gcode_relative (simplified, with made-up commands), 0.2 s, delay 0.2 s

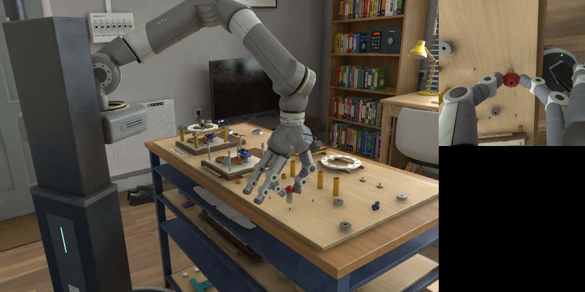R 124 -563 77, -3 2 -100, -77 63 4, 24, tips 0 -26 175, 30 108 170, 0 21 178, -30 108 170. Base. Camera -692 -811 461, 84 46 -30, 47 -88 -5

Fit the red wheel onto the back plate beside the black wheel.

G91 G1 X38.9 Y39.4 Z10.7 A0.0 B0.1 C2.9 S9.0
M100 (ring) 0.0 -0.9 0.4
